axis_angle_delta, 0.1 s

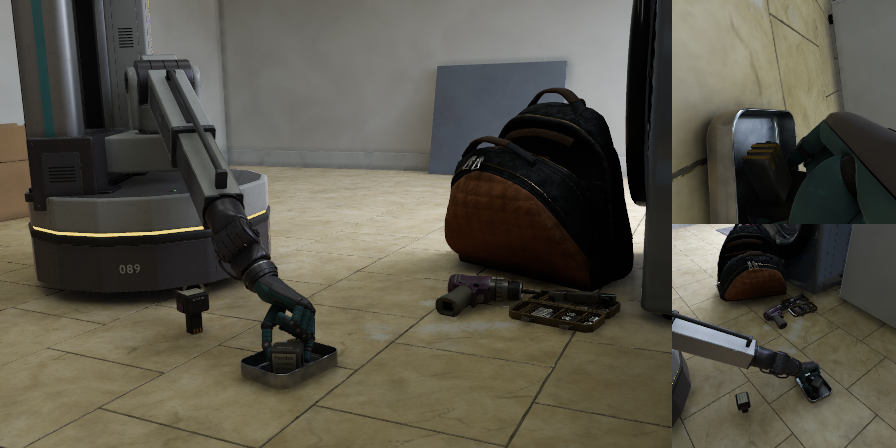R 366 -729 30, -10 -54 -83, 99 -16 -2, 26, tips 16 14 122, 15 76 123, 7 33 70, -8 28 64, -17 31 57. Camera 395 -1886 478, 5 98 -19, 100 -5 -3

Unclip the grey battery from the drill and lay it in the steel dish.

position: 0.0 0.0 -0.3; rotation: 0.83 0.45 0.32 0.1; gripper: 1.1; thumb: 0.1 0.7 -0.1; index: 0.1 -0.7 -0.1; middle: 0.0 0.0 0.0; ring: 0.0 0.0 -0.1; little: 0.1 0.0 0.0
